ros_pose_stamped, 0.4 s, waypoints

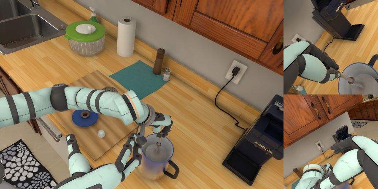R 344 -84 521, 44 84 -31, 88 -47 -3, 81, tips 13 -10 103, 18 89 104, 3 90 105. L 586 5 245, 13 -5 -99, -98 14 -14, 1, tips 12 -32 105, 18 -45 106, 3 -46 106. Base. Camera 276 -252 813, 43 55 -71, 85 -52 11
right_pose: {position: {x: 0.3438, y: -0.0844, z: 0.5211}, orientation: {x: -0.699, y: -0.408, z: -0.496, w: 0.313}}
right_gripper: {position: 0.0806}
right_thumb: {thumb_x: 0.0126, thumb_y: -0.0103, thumb_z: 0.1033}
right_index: {index_x: 0.0178, index_y: 0.0890, index_z: 0.1043}
right_middle: {middle_x: 0.0034, middle_y: 0.0896, middle_z: 0.1053}
left_pose: {position: {x: 0.5856, y: 0.0050, z: 0.2453}, orientation: {x: -0.653, y: 0.754, z: -0.063, w: 0.035}}
left_gripper: {position: 0.0008}
left_thumb: {thumb_x: 0.0124, thumb_y: -0.0318, thumb_z: 0.1047}
left_index: {index_x: 0.0175, index_y: -0.0447, index_z: 0.1057}
left_middle: {middle_x: 0.0030, middle_y: -0.0456, middle_z: 0.1056}
base: {forward: 0.0000, left: 0.0000, turn_left: 0.000}

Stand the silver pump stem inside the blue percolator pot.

right_pose: {position: {x: 0.3435, y: -0.0847, z: 0.5212}, orientation: {x: -0.699, y: -0.409, z: -0.497, w: 0.313}}
left_pose: {position: {x: 0.5855, y: 0.0055, z: 0.1838}, orientation: {x: -0.653, y: 0.754, z: -0.062, w: 0.034}}
left_gripper: {position: 0.0001}
left_thumb: {thumb_x: 0.0121, thumb_y: -0.0378, thumb_z: 0.1028}
left_index: {index_x: 0.0171, index_y: -0.0408, index_z: 0.1044}
left_middle: {middle_x: 0.0033, middle_y: -0.0427, middle_z: 0.1043}
base: {forward: 0.0000, left: -0.0001, turn_left: 0.000}
